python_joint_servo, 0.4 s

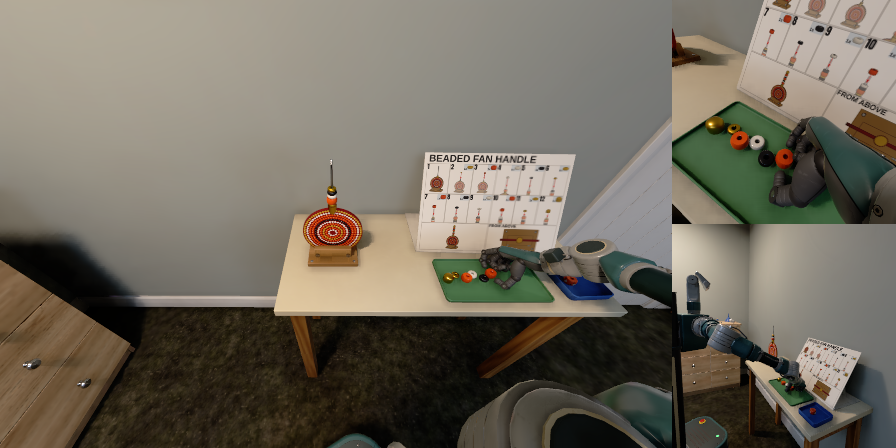R joints 87 112 -116 80 146 -43 -44, 293 -600 3, 9 41 -91, 97 -24 -1, 24, tips 16 20 107, 17 74 108, 6 44 74, -10 40 66, -21 39 59. Torso joints 527. Base. Head -25 42. Camera 126 -41 555, 67 -31 -67, -42 -91 0
arm.servo_j([1.519, 1.963, -2.018, 1.396, 2.554, -0.749, -0.766])
arm.gripper.move(0.024)
arm.move_thumb(0.016, 0.020, 0.107)
arm.move_index(0.017, 0.074, 0.108)
arm.move_middle(0.006, 0.044, 0.074)
arm.move_ring(-0.010, 0.040, 0.066)
arm.move_little(-0.021, 0.039, 0.059)
torso.move(0.527)
base.move(0.000, 0.000, 0.000)
head.move(-0.437, 0.732)

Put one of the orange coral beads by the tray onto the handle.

arm.servo_j([1.509, 1.969, -2.010, 1.409, 2.544, -0.733, -0.751])
arm.gripper.move(0.016)
arm.move_thumb(0.017, 0.025, 0.106)
arm.move_index(0.017, 0.069, 0.108)
arm.move_middle(0.006, 0.044, 0.073)
head.move(-0.435, 0.733)
